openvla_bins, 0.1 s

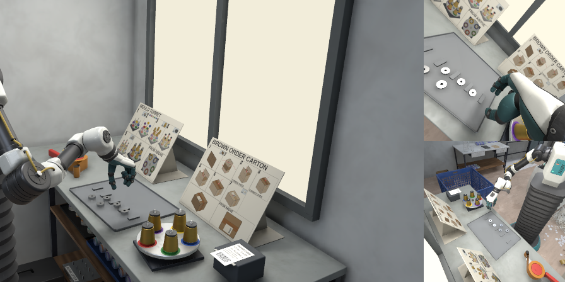R -328 155 1623, -7 95 31, 67 -18 72, 39, tips 15 20 124, 23 74 125, 6 74 126, -10 40 66, -21 39 60. Base. Camera 827, 7 -95 -31

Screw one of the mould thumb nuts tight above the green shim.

122 127 134 129 114 123 104 128 128 128 128 128 128 128 128 128 128 128 128 128 128 128 128 128 128
